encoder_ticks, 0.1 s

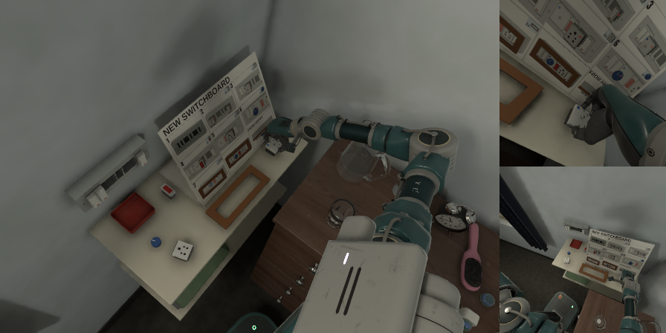R joints 61 78 -90 87 85 -24 -1, 516 -436 40, 0 -1 -100, 98 20 0, 24, tips 15 19 124, 15 73 125, 7 44 70, -10 40 62, -21 40 56. Torso joints 899. Base. Camera 151 141 1011, 31 -40 -86, -66 -74 11
2737,2941,1023,3043,3012,1776,2034,24,15,19,124,15,73,125,7,44,70,-10,40,62,-21,40,56,899,0,0,2048

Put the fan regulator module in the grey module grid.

2738,2971,1025,3114,2855,1787,2190,9,16,42,118,18,50,119,7,44,67,-10,40,59,-20,40,54,899,0,0,2048
